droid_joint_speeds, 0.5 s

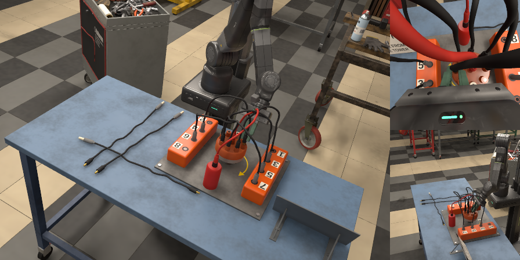R joints -51 32 113 -68 28 112, 459 302 156, 57 1 -82, -1 -100 -2, 14. Torso joints 500. Base. Camera 1569 529 1028, -73 -29 -62, -46 88 14

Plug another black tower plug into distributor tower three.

[0.02, 0.04, 0.02, -0.10, -0.03, 0.10, 1.00, 0.000, 0.000, 0.000, 0.000]
